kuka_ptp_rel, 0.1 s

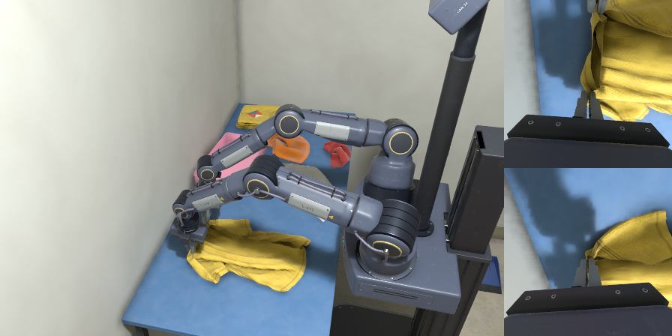R joints -11 85 -3 40 -18 54 110, 668 -38 54, 10 7 -99, -100 0 -10, 3. L joints -10 81 -17 47 2 49 -85, 667 107 52, 10 -9 -99, -100 0 -10, 4. Torso joints 591. Base. Camera 163 1032 1159, 23 -76 -60, -96 -27 -3

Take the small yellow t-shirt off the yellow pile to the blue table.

R: PTP_REL {A1 0.42, A2 2.46, A3 0.17, A4 -4.40, A5 0.18, A6 1.78, A7 -0.89}
R: GRIP(1.1)
L: PTP_REL {A1 0.72, A2 2.00, A3 0.07, A4 -3.52, A5 -0.06, A6 1.41, A7 -0.02}
L: GRIP(1.0)
